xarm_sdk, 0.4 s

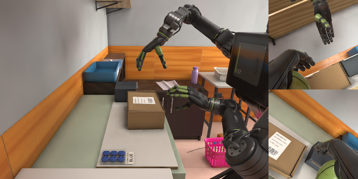R 456 -132 200, -8 8 -99, 100 4 -8, 96, tips 15 -12 123, 21 106 124, 4 106 125, -13 107 121, -28 105 102. L 368 -32 78, 84 -33 -44, -46 -1 -89, 70, tips 15 -4 124, 21 -89 125, 4 -89 126, -12 -90 122, -28 -92 108. Base. Camera 548 682 384, -1 -94 -34, -100 1 1
right.set_servo_cartesian([456.0, -131.8, 199.6, -175.3, -4.9, 91.6])
right.set_gripper_position(850)
right.move_thumb(15.4, -12.5, 122.9)
right.move_index(21.3, 105.9, 124.1)
right.move_middle(4.0, 106.0, 125.2)
right.move_ring(-12.6, 106.9, 121.5)
right.move_little(-28.1, 104.7, 102.0)
left.set_servo_cartesian([368.3, -32.1, 78.0, -116.2, -9.1, -106.9])
left.set_gripper_position(622)
left.move_thumb(14.9, -4.0, 124.3)
left.move_index(21.2, -88.8, 125.4)
left.move_middle(3.6, -89.5, 125.6)
left.move_ring(-12.4, -89.8, 121.6)
left.move_little(-27.7, -91.5, 108.4)
base.move(0.0, 0.0, 0.0)

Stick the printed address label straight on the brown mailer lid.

finish()
